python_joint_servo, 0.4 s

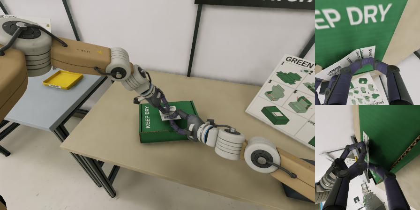R joints 58 15 -81 89 -13 -21 -104, 482 107 907, 47 80 -38, -39 -20 -90, 0, tips 0 -5 144, 0 5 145. L joints 102 28 -121 87 -31 1 -6, 551 145 889, 40 -40 -82, 88 43 22, 0, tips 0 9 144, 0 -2 143. Torso joints 475. Base. Head 20 43. Camera 101 29 1349, 68 25 -69, 34 -94 0
right.servo_j([1.010, 0.259, -1.406, 1.547, -0.224, -0.364, -1.815])
right.gripper.move(0.000)
right.move_thumb(0.000, -0.005, 0.144)
right.move_index(0.000, 0.005, 0.145)
left.servo_j([1.775, 0.493, -2.108, 1.511, -0.536, 0.020, -0.108])
left.gripper.move(0.000)
left.move_thumb(0.000, 0.009, 0.144)
left.move_index(0.000, -0.002, 0.143)
torso.move(0.475)
base.move(0.000, 0.000, 0.000)
head.move(0.348, 0.758)

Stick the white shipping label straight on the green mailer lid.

right.servo_j([1.011, 0.259, -1.405, 1.548, -0.225, -0.365, -1.814])
right.move_thumb(0.000, 0.014, 0.132)
right.move_index(0.000, -0.026, 0.124)
left.servo_j([1.765, 0.500, -2.105, 1.578, -0.545, -0.030, -0.082])
left.move_thumb(0.000, 0.009, 0.145)
left.move_index(0.000, -0.004, 0.146)
